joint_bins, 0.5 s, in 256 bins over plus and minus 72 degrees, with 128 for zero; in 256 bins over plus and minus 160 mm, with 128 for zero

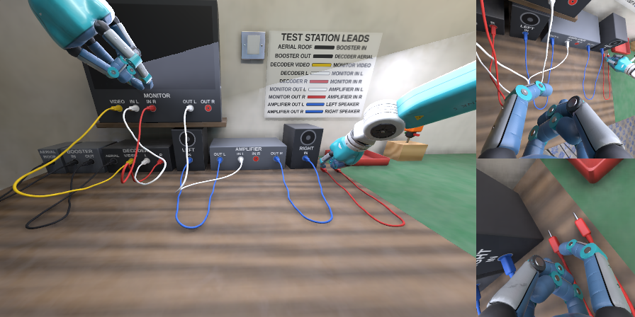R joints 84 53 -106 76 -117 28 61, 668 -307 852, 63 7 -77, -77 -9 -64, 0, tips 0 18 96, 15 0 123, 0 -16 68, -15 0 123. L joints 102 78 -85 126 -97 48 41, 475 170 1088, 53 -40 -75, 59 -46 66, 0, tips 0 -18 96, 15 0 123, 0 17 67, -15 0 123. Torso joints 426. Base. Head 0 20. Camera 170 0 1059, 94 0 -35, 0 -100 0

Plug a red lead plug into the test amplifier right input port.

126 123 127 119 133 124 122 0 128 128 128 128 128 128 128 128 128 128 128 128 128 128 128 128 129 128 128 0 128 128 128 128 128 128 128 128 128 128 128 128 127 128 128 128 128 128
